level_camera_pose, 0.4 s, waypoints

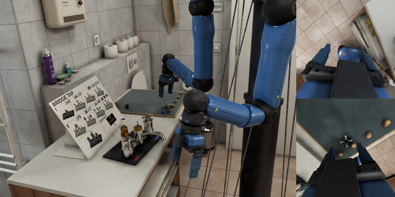R 71 581 1600, -12 98 13, 73 0 68, 72. L 84 533 758, -18 98 -8, -44 -1 90, 94. Base. Camera 1564, -2 36 93, 100 7 0
R518645650488598513573500568072 L521633440482598492456499590094 B500500500

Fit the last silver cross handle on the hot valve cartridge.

R516666653489598513577500564072 L521633440482598491456500590094 B501500500
